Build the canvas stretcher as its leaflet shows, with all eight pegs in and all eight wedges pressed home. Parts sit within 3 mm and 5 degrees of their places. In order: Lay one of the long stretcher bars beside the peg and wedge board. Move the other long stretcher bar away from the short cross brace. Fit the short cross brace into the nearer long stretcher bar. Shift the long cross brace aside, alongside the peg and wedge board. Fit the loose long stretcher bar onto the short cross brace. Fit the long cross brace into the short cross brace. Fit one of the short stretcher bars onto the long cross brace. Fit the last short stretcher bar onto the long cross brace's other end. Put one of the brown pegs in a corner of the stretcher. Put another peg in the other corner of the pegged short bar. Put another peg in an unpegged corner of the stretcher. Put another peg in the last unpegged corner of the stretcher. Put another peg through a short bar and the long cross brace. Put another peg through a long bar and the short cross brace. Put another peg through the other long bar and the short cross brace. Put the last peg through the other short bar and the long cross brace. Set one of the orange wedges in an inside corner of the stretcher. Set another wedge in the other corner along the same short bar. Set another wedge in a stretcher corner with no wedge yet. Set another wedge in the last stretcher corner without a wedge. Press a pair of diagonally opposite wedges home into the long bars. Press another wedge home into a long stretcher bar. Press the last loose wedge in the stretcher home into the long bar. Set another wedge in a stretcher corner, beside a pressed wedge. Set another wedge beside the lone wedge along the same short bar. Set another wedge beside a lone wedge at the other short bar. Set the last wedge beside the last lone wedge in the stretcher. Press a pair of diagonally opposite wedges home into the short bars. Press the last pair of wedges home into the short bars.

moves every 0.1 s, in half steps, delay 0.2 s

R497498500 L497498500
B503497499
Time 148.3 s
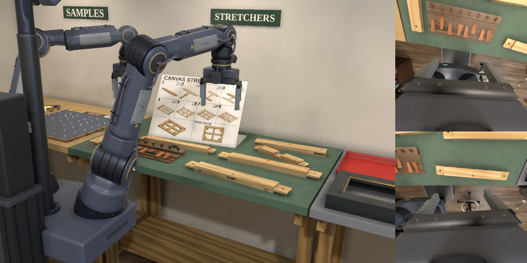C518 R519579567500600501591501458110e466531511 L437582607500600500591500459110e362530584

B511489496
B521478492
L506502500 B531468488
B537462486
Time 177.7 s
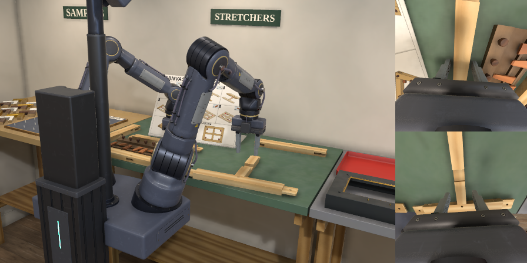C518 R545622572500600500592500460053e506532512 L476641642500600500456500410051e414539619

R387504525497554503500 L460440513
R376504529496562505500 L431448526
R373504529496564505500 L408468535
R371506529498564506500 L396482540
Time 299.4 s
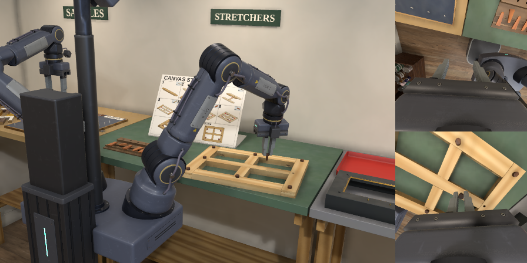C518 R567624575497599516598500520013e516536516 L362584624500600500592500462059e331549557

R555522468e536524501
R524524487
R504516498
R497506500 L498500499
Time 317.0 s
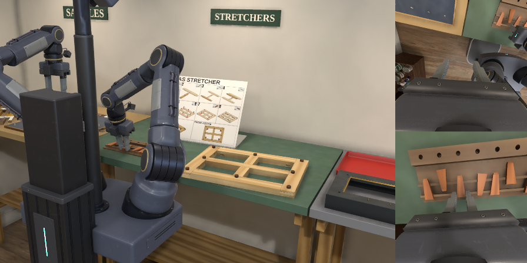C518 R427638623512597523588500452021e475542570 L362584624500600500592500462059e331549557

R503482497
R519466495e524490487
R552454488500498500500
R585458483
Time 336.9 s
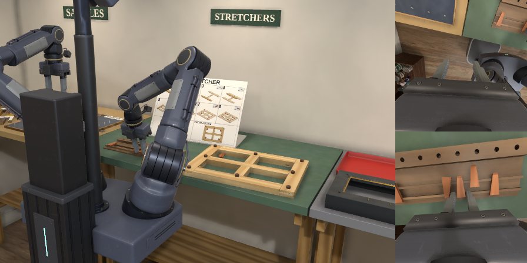C518 R445638614513597522588500452026e497543567 L362584624500600500592500462059e331549557

R501498498502500501493
hold
R501500496
R501500496
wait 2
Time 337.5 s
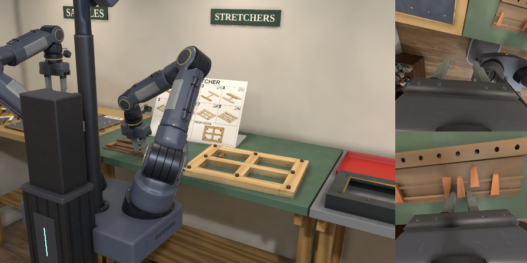C518 R445638614512597523588500452021e497543567 L362584624500600500592500462059e331549557

R501494498
R501482498
R518468494
R550456487
R583458479500498500500
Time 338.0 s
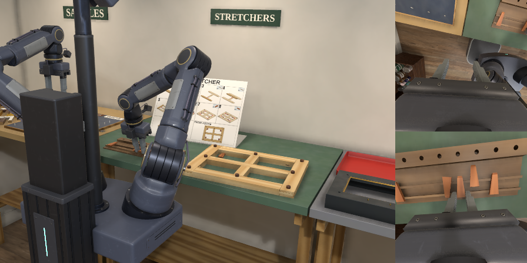C518 R445636614512597523588500452021e498541564 L362584624500600500592500462059e331549557

R607474472e562484414
R621490468
R626498468498498499500
R624500468
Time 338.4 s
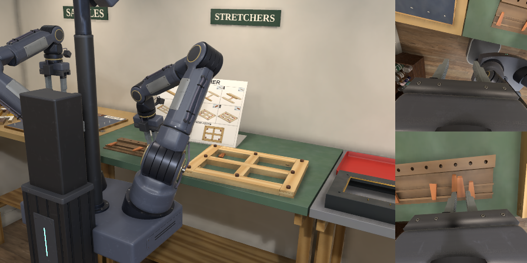C518 R465629609512597523588501453021e510537545 L362584624500600500592500462059e331549557

R625500469
R624498468
R626500468500498500500
R625500469
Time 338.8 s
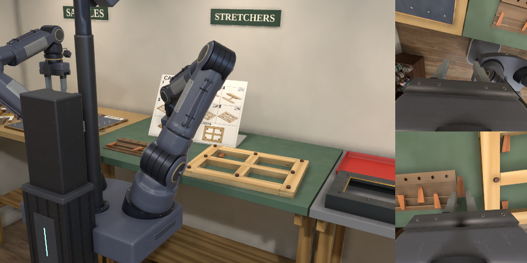C518 R492629603512597523588500453021e513535524 L362584624500600500592500462059e331549557

R625500469498498499500
R624498468
R621498468
R625498469501498498500
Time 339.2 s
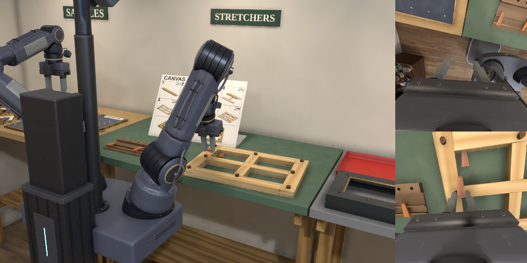C518 R519629596511597523589500454021e511534514 L362584624500600500592500462059e331549557

R626500468
R624500468498498499500
R625500469498498499500e538520501
R622502469e547524500
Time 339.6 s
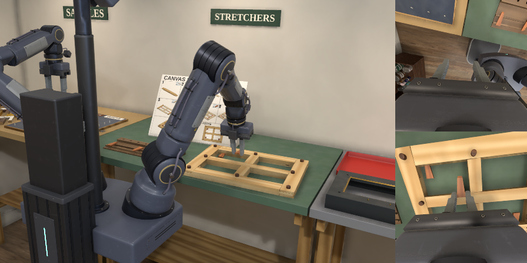C518 R546629589511597523589500455021e514535513 L362584624500600500592500462059e331549557

R615504469
R600514474501498498500
R579530480
R552542488
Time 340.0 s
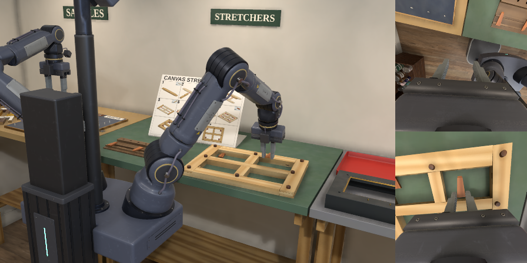C518 R572630583511597523590500456021e524541513 L362584624500600500592500462059e331549557

R522544495
R503534497
R497516497
hold
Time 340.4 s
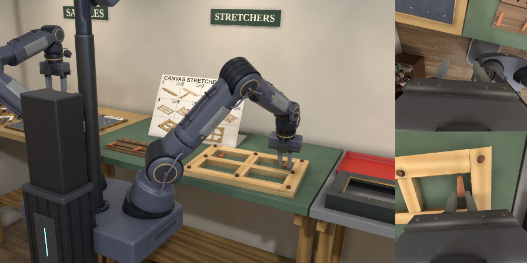C518 R582639581511597524590500457021e530546515 L363584624500600500592500462059e331549557

hold
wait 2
R499498502
hold
R497500500
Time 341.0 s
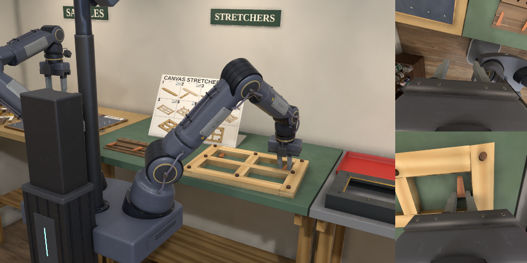C518 R581640581511597523590500457021e530546515 L363584624500600500592500462059e331549557

hold
hold
hold
R502498501497498500500
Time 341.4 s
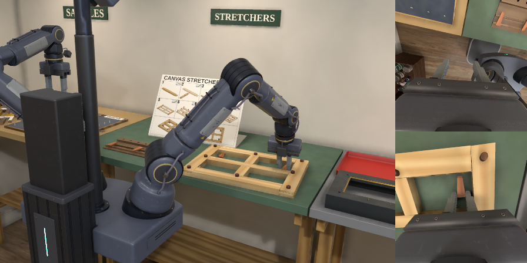C518 R581640581511597523590500457021e530546515 L363584624500600500592500462059e331549557

R505498504496498502500
R508498509497498500500
R508498515
R509500518
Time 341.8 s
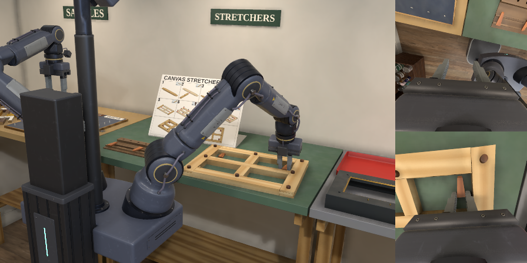C518 R582640582511597522591499458021e532547516 L363584624500600500592500462059e331549557

R507500516
R504498508
hold
hold
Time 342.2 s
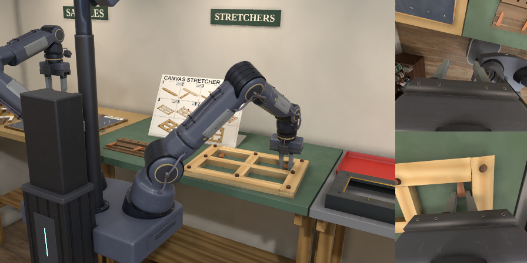C518 R584640585511597522591499458021e533548518 L363584624500600500592500462059e331549557

R500498500500500500505 L498500499500500500539
hold
hold
R498500499
hold
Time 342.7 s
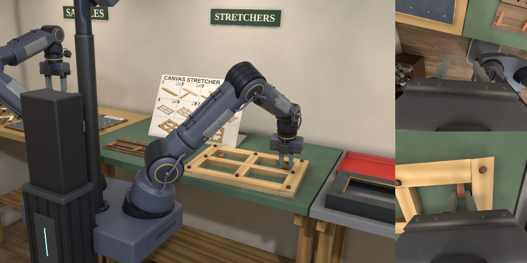C518 R584640586511597521591499458021e534548519 L362584624500600500592500462062e331549557

hold
R498494499 L504500498500502500500
R498480499 L535508498500516500500
R498462499 L571520497501532498500
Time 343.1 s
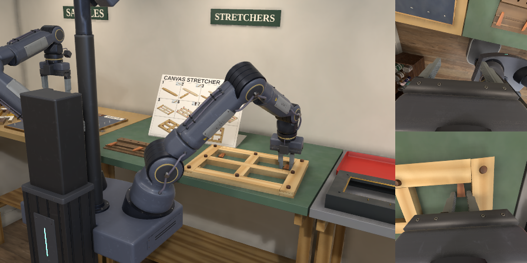C518 R584640585511597521591499458026e533548518 L363584624500600500592500462098e331549557

R500458500 L599530497501544498500
R498462499 L618532497500550497500
R500478500 L623534496500550497500
L627536495500550497500
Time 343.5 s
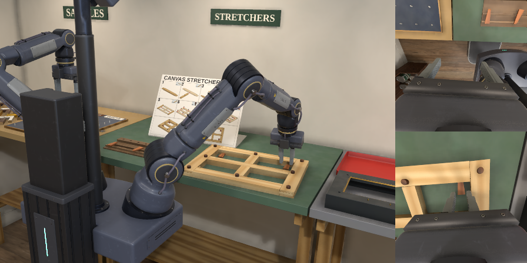C518 R584633585511597521591499458026e531546518 L379589624500600500580500439098e334545564

L627534495501546496500
L625532498501540496500
L625532498503534497500
L628534497504530495500
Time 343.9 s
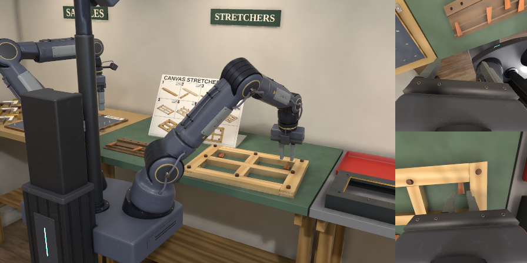C518 R584631586511597521591499458026e530546518 L404596623501600499556499417098e343539574

L628534497502526494500
R497498497 L628532497502524494500
L628532497502520494500
L625532498504518495500e614490525
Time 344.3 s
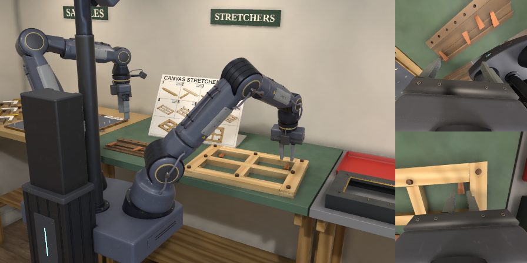C518 R584631586511597521591499458026e530546517 L435605623504600500534499406098e369529586

L626532499504520495500
L628530497502522494500
L626530499501524496500
L623532499501526498500
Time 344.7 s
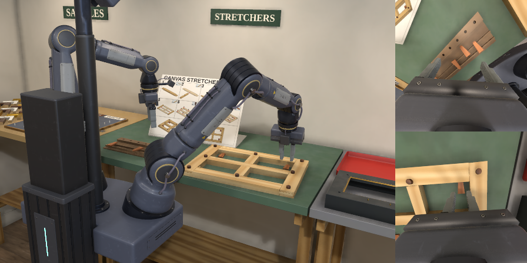C518 R584631585511597521591499458026e530546517 L459611623505600501521500402098e388528590

L628534497500528500500
L628532497502532501500
L623532499502536501500
L623532499500538503500
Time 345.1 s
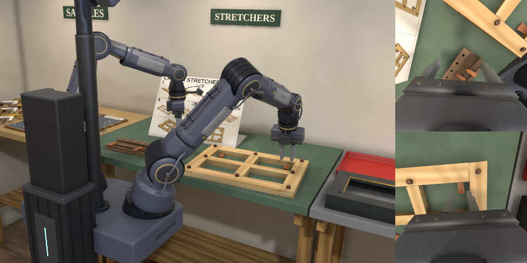C518 R584631585511597521591499458026e530546517 L490619622505600500498500400098e420537597

L621534499502538504500
L611536499502536504500
L591544498502530504500
L562552500502522501500
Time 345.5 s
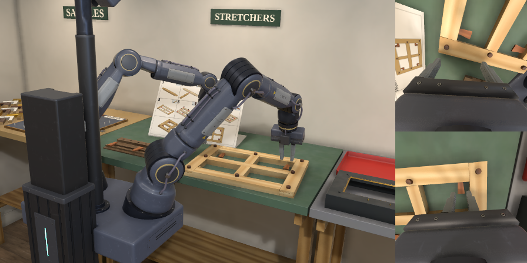C518 R584631585511597521591499458026e530545517 L517627621502600499470500405098e445556600

L533552501501512498500
L509544502501504498500
L499526502
hold
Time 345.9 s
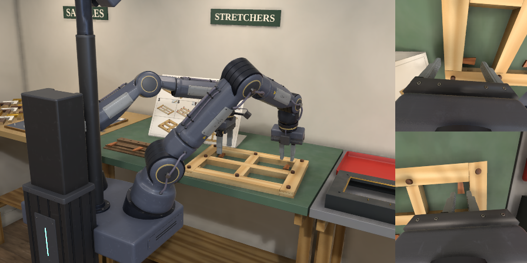C518 R584631585511597521591499458026e530545517 L529637621500600500457500410098e454567600

R498498499
hold
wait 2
L496498499
L494498500
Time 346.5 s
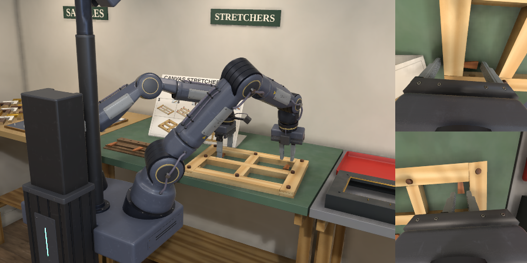C518 R584631585511597521591499458026e530546517 L529640621500600500457500410098e454568600

hold
hold
hold
R491492482499518502540
R484488463495538503540
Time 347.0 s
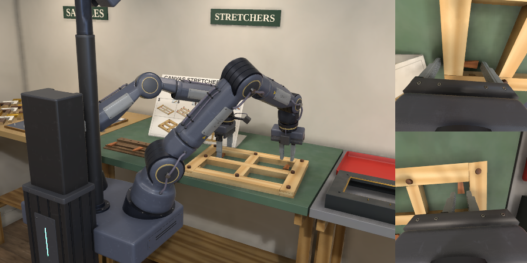C518 R584631585511597521591499458026e530546517 L529640621500600500457500410098e454568600

R478490448493552505540
R475496440492562506540
R473498438494564508540
R473498436494566508540
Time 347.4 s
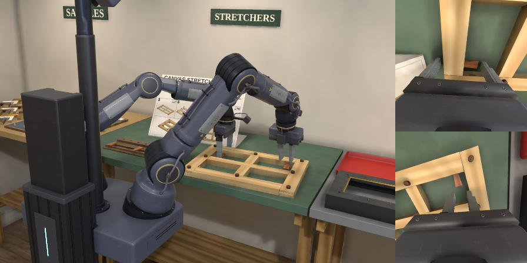C518 R581630577513598514574500433043e523540515 L529640621500600500457500410098e454568600

R472498437495566509500
R470498439495564509500
R469498437497564510500
R470498439499564510500
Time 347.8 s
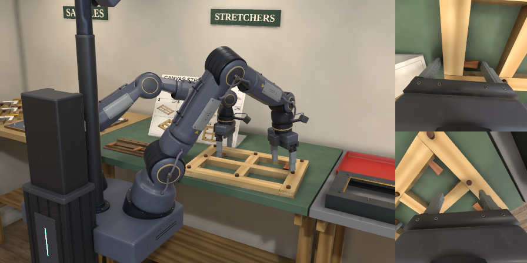C518 R576630565512599505538500407090e518537513 L529640621500600500457500410098e454568600

R470500439499566510500
R471504442499564510500
R473518448501556508500
R479532459503544505500
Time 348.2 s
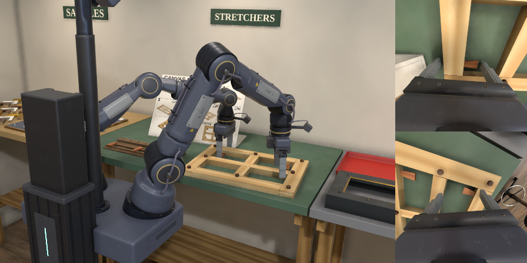C518 R569630550504600499483500401090e510534510 L529640621500600500457500410098e454568600

R488544477502526504500
R494544492
R497528500
hold
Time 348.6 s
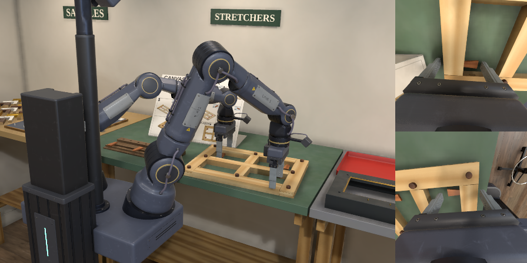C518 R566638543500600500457500410090e512535510 L529640621500600500457500410098e454568600

hold
hold
hold
R495500496501500498460 L497498500500498500460
R495500493501502498460 L496500502500498500460
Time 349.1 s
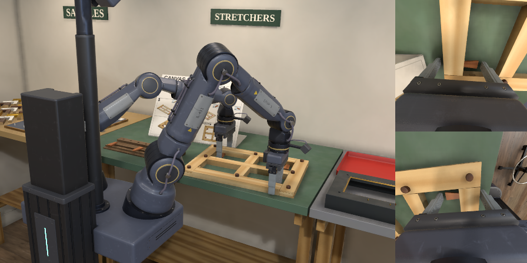C518 R566640543500600500457500409090e512535510 L529640621500600500457500410098e454568600

R497500495500502500460 L496500502500500500460
R497498497500500500460 L497500500500500500460
R497500500500500500460 L497498500500500500460
R497500500500500500460 L497498497500500500460
